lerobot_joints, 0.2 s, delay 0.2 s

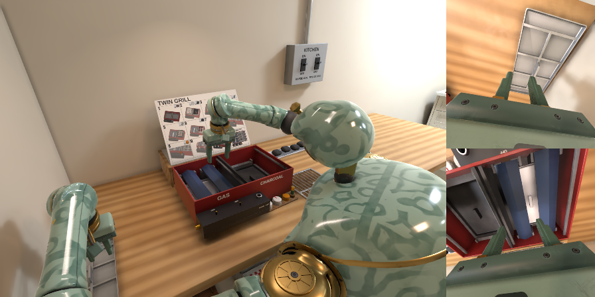R joints 121 15 -80 76 141 -133 130, 590 -72 200, 16 -5 -99, 34 94 1, 63. L joints 102 63 -71 88 126 -114 43, 587 396 101, 19 -9 -98, 34 94 -2, 33. Torso joints 192. Base. Camera 33 473 606, 63 -65 -43, -73 -68 -4
{"right_j1.pos": 121.2, "right_j2.pos": 15.4, "right_j3.pos": -80.1, "right_j4.pos": 76.5, "right_j5.pos": 141.2, "right_j6.pos": -132.9, "right_j7.pos": 130.5, "right_grip.pos": 58, "left_j1.pos": 102.1, "left_j2.pos": 62.8, "left_j3.pos": -71.2, "left_j4.pos": 88.4, "left_j5.pos": 125.9, "left_j6.pos": -114.5, "left_j7.pos": 43.4, "left_grip.pos": 30, "t1.pos": 191.7, "forward.pos": 0.0, "left.pos": 0.0, "turn_left.pos": 0.0}

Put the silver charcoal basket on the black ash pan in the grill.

{"right_j1.pos": 123.6, "right_j2.pos": 36.1, "right_j3.pos": -81.6, "right_j4.pos": 96.1, "right_j5.pos": 153.2, "right_j6.pos": -134.8, "right_j7.pos": 133.1, "right_grip.pos": 58, "left_j1.pos": 98.4, "left_j2.pos": 62.2, "left_j3.pos": -68.7, "left_j4.pos": 81.5, "left_j5.pos": 120.3, "left_j6.pos": -108.4, "left_j7.pos": 33.4, "left_grip.pos": 30, "t1.pos": 191.0, "forward.pos": -0.1, "left.pos": 0.1, "turn_left.pos": 0.0}
